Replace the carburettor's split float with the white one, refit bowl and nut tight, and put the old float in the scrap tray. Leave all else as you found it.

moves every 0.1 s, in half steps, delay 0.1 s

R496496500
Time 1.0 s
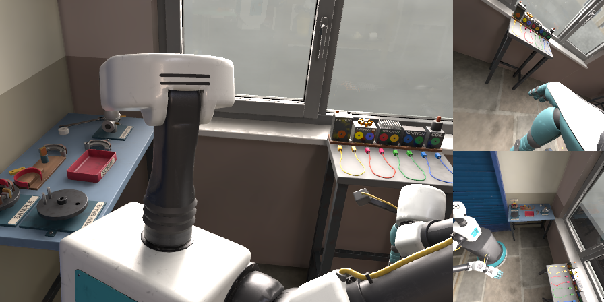C529 R599654417500600500551500586096t515488623i521606624m504606625r487607622l472604602e590560328

R496492500
R496478498e500486496
R496462498e496468496
R498444498502500498500e492450496
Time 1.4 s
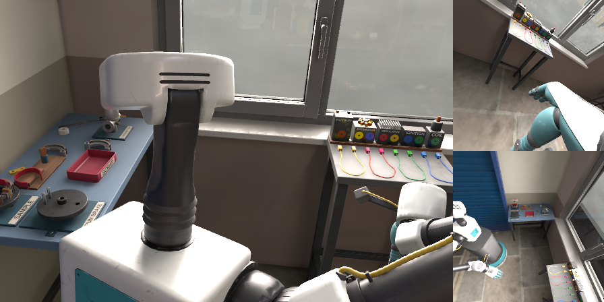C529 R599652417500600500551500586096t515488623i521606624m504606625r487607622l472604602e590559328

R496438498e490442500
R498436500e488438500
R498444500e490444504
R498452500e494450504
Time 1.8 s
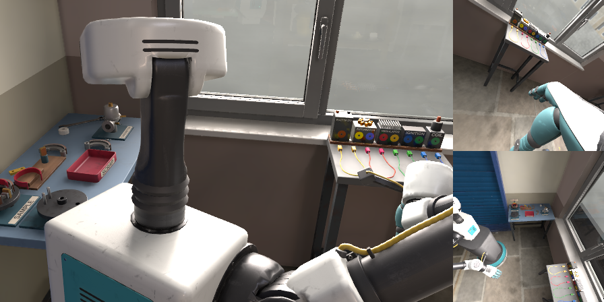C529 R598641417501600501551499586096t515488623i521606624m504606625r487607622l472604602e587548328

R498452500e494450502
R498450500e496450502
R496448500e494448502
R496450500e496450504
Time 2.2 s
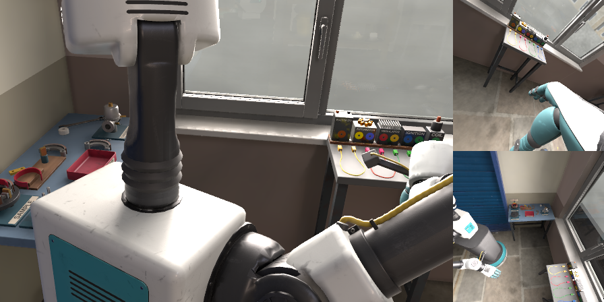C529 R599632417500600501551499586096t515488623i521606624m504606625r487607622l472604602e585537329

R498450500e496450504
R498456500e500454504
R498466500e504462508
R498482500498500500500
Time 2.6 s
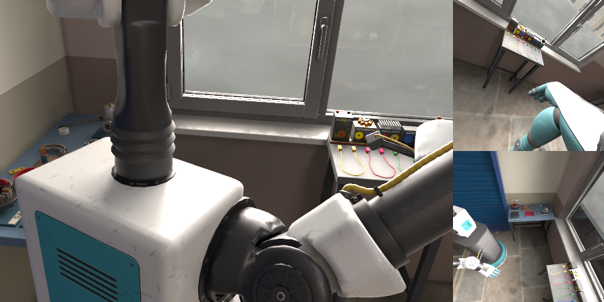C529 R599623417500600500551499586096t515488623i521606624m504606625r487607622l472604602e584527330

hold
hold
hold
hold
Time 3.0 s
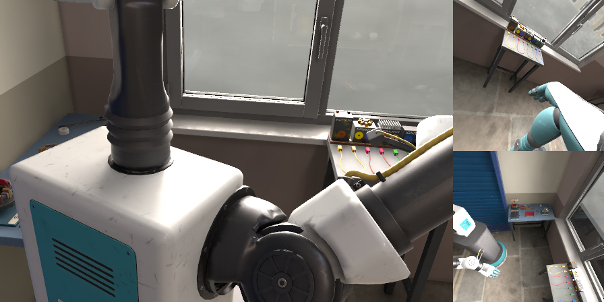C529 R599623417500600499551500586096t515488623i521606624m504606625r487607622l472604602e584524332

hold
hold
R496496500 B502499503
B504496509
B507494515
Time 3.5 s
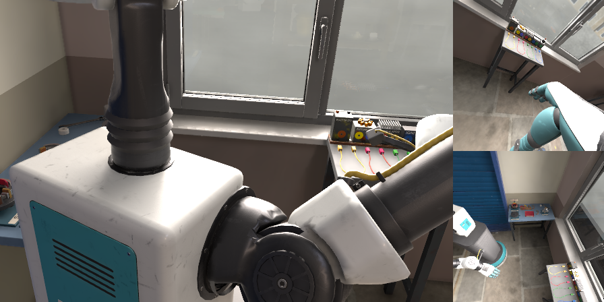C529 R598622418501600500550500587096t515488623i521606624m504606625r487607622l472604602e585524333

B509491520
B513489525
B515487531
B518485537
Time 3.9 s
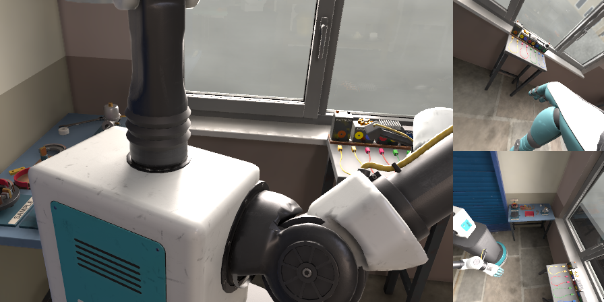C529 R599622426500600500545500589096t515488623i521606624m504606625r487607622l472604602e590524339

B520483541
B523481546
B525480551
B527478556
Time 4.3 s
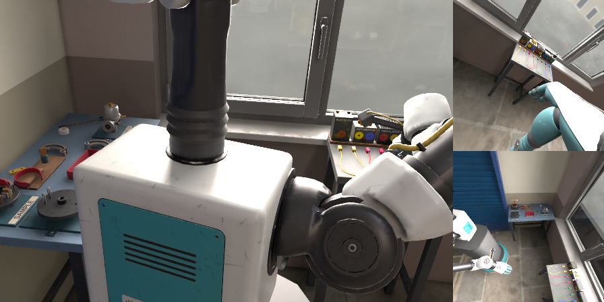C529 R599622444500600500534500594096t515488623i521606624m504606625r487607622l472604602e599524356

B530476561
B532474564
B535472569
B536471573
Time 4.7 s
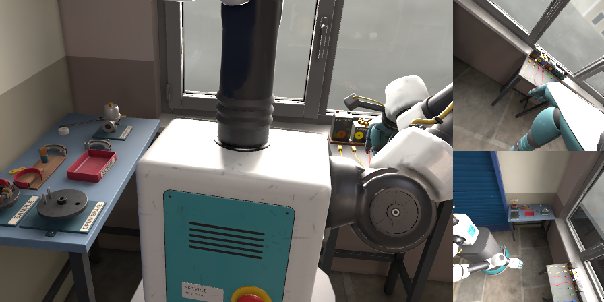C529 R594622470501600500517500599096t515488623i521606624m504606625r487607622l472604602e610524381

B538470576
B539470578
B541468581
B542468583
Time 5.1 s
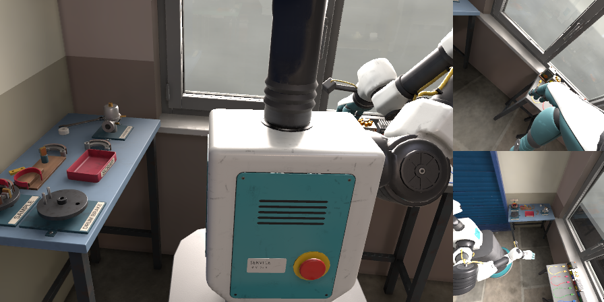C529 R580622504500600500492500600096t515488623i521606624m504606625r487607622l472604602e617524426

B543466586
B544466587
B545465589
B546466590
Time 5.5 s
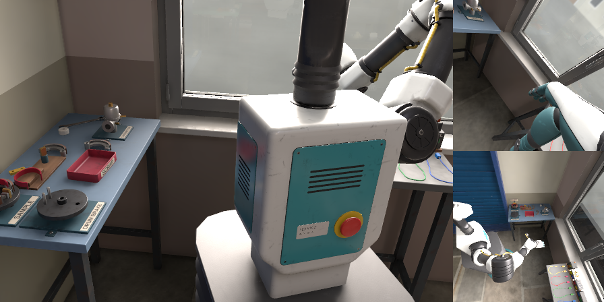C529 R562622530501600500470500595096t515488623i521606624m504606625r487607622l472604602e615524457

B546466591
B546465591
B546465591
B546465590
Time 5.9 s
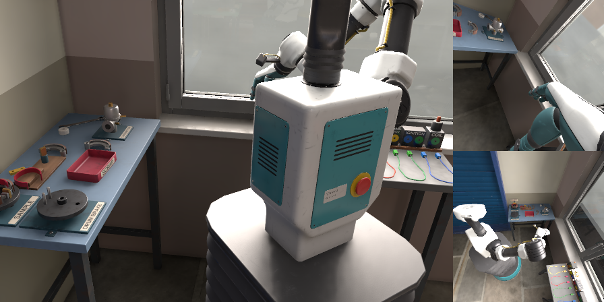C529 R532622555501600500447500585096t515488623i521606624m504606625r487607622l472604602e603523498

B546465591
B544465589
B544466588
B544466586
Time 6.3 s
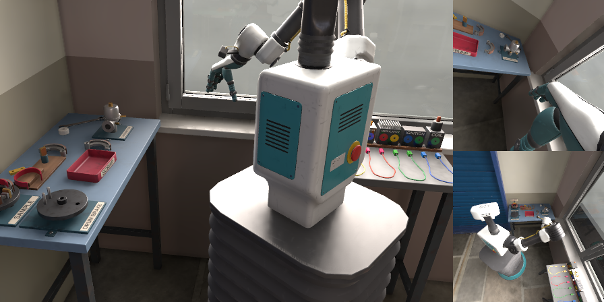C529 R493622572501600500425500566096t515488623i521606624m504606625r487607622l472604602e574523543

B542468583
B541468582
B539470579
B538470575
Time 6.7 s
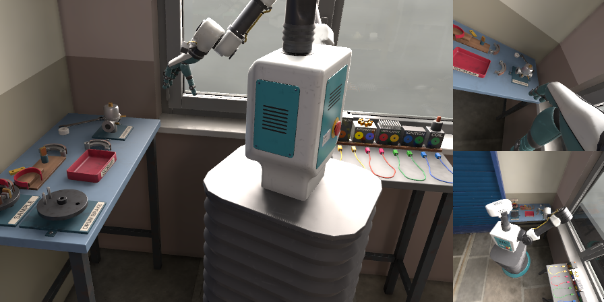C529 R459622578501600500411500546096t515488623i521606624m504606625r487607622l472604602e544523568

B536472572
B534473568
B532475564
B530475561
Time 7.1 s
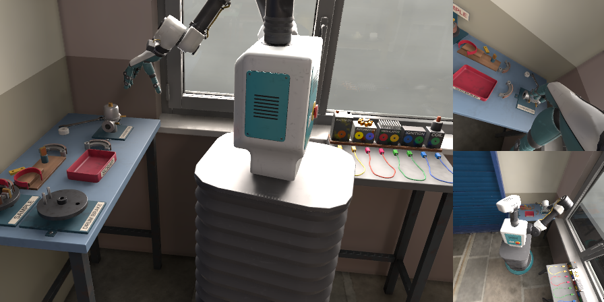C529 R433622577500600500405500530096t515488623i521606624m504606625r487607622l472604602e522523580

B527477556
B525479552
B523481547
B521483542
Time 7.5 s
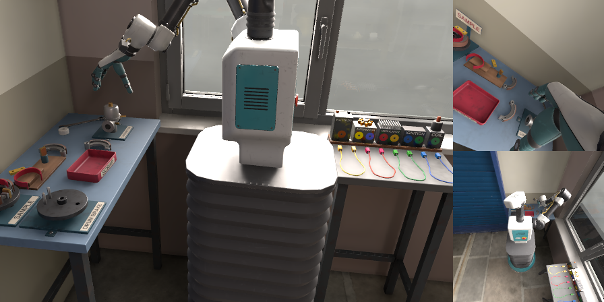C529 R410622572500600500401500514096t515488623i521606624m504606625r487607622l472604602e497524590

B518485536
B515487532
B513489527
B510492521
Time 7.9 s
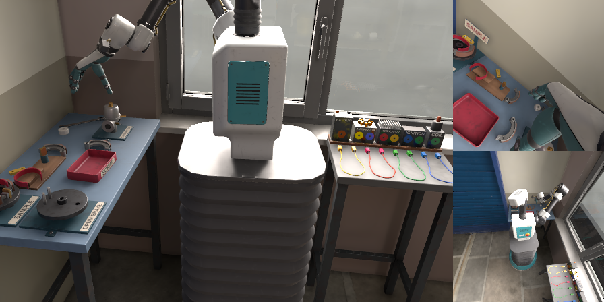C529 R394623566500600501400500503096t515488623i521606624m504606625r487607622l472604602e476524594

B507494515
B504496509
hold
hold
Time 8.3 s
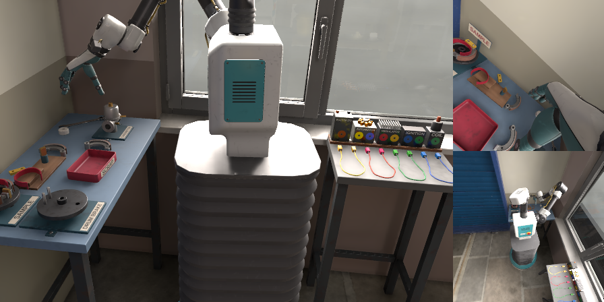C529 R390622564500600501400500500096t515488623i521606624m504606625r487607622l472604602e471524595

hold
hold
hold
hold
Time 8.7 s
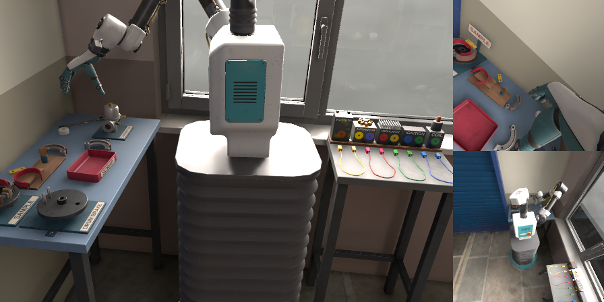C529 R391622564500600500400500500096t515488623i521606624m504606625r487607622l472604602e471524595

Ri499500500m500493500r500499500
Ri497500500m500467494r500480501l501492504
Ri495500500m501445473r501448487l503463506
Ri495500500m502450457r502438457l507439486
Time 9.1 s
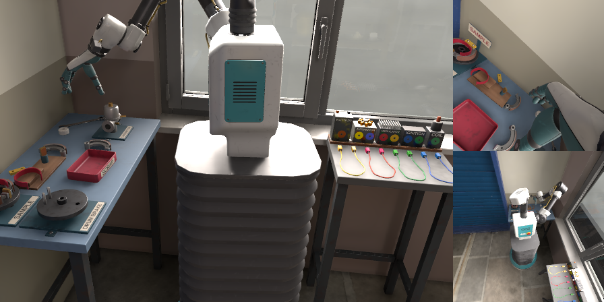C529 R390622565500600500400500500091t515488623i519606624m504583623r487593623l472599605e471524595

Rm502473461r502459447l506447460
Rl504474456
Rm500498493r501499488l500496474
Rm500499495r500500498l500500492
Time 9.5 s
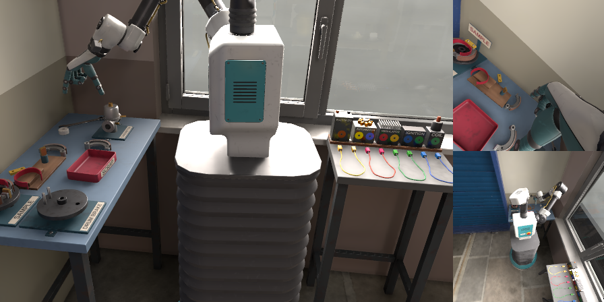C529 R390622565500600500400500500072t515488623i515605624m506544579r490540570l479538567e471524595

Rr500500498l501500498
Rr500501497l500501497
R502496500m500500499r500500498l500501497
R500492504500502502500r500500498
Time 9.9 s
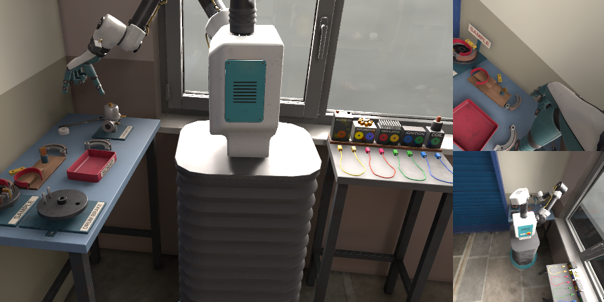C529 R390622565500600500400500500071t515488623i515605624m506543575r490541568l478539562e471524595

R496486512502502506500l501500499
R493480520502504508500
R489474530504504510500
R487470538504508512500
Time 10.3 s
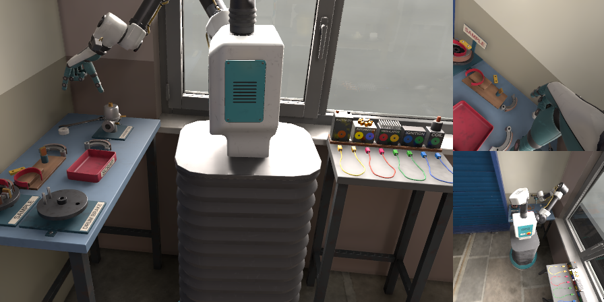C529 R389620568497600501400497502072t515488623i515605624m506543575r490540566l479539560e473525598

R485466548504510514500
R488462556506510516500
R488460564507512518500
R490460570507514518500
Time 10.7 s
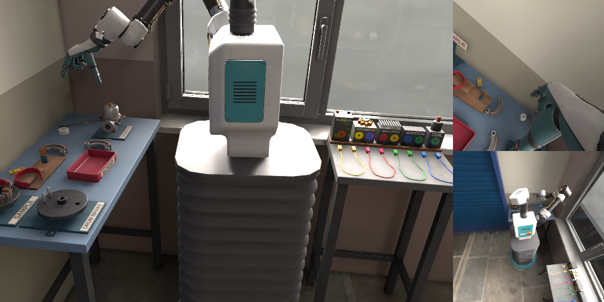C529 R386614578488599505401487507072t515488623i515605624m506543575r490540566l479539560e479529604

R494460578507518518500
R499462582508518516500
R505466586508520514500
R507472586506520512500
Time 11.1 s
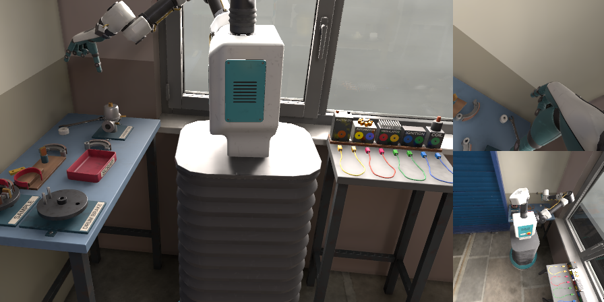C529 R384607595477597512405475519072t515488623i515605624m506543575r490540566l479539560e490542617

R513480586504522512500
R516488582504524510500
R520498577502524506500
R522506571500522502500
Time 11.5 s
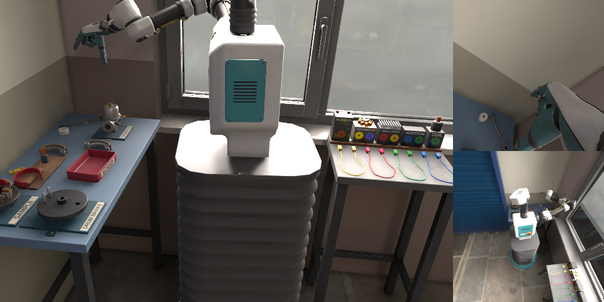C529 R386604610473595517410469530072t515488623i515605624m506543575r490540566l479539560e497554623

R524516563498520500500
R526524553498520496500
R523532543496518494500
R521538531494516492500
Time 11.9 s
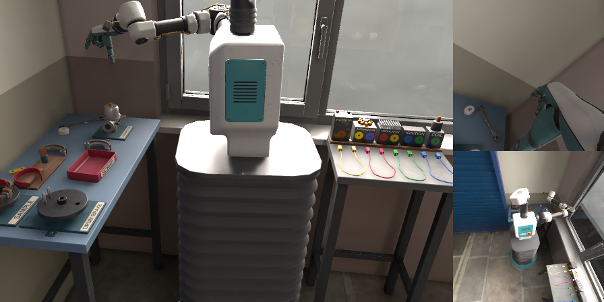C529 R391608622476595519415470543072t515488623i515605624m506543575r490540566l479539560e501575627

R519544519492512490500e494612488
R516544510492510488500e485604480
R514546500490508488500e481602477
R510544490490506486500
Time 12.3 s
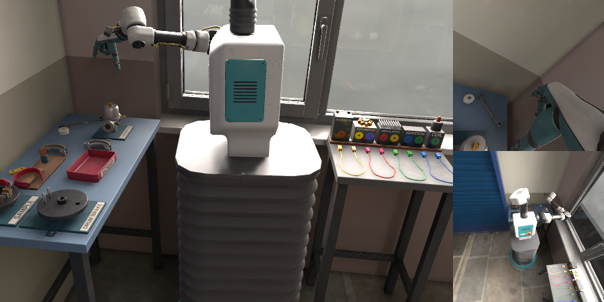C529 R395618626485598514417480551072t515488623i515605624m506543575r490540566l479539560e499599624

R507542482490502486500
R503538478490500488500
R503534476490498488500
R501530472490498490500
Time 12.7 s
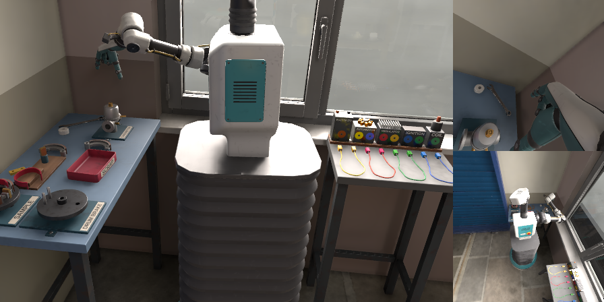C529 R396626623493600507416490553072t515488623i515605624m506543575r490540566l479539560e494613618

R499526472492496490500
R499520474492496492500
R499514478494498492500
R499510482496498494500
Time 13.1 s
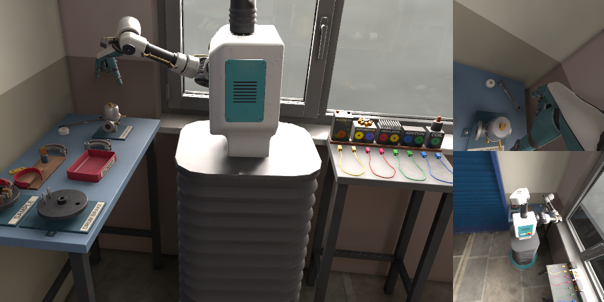C529 R397631618498600502414497551072t515488623i515605624m506543575r490540566l479539560e491619614

R500506486
hold
hold
hold
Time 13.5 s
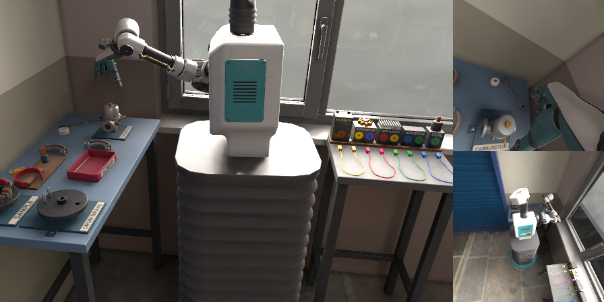C529 R397632616500600500414500551072t515488623i515605624m506543575r490540566l479539560e489623611

hold
hold
R500494496
R500494494
R500494494
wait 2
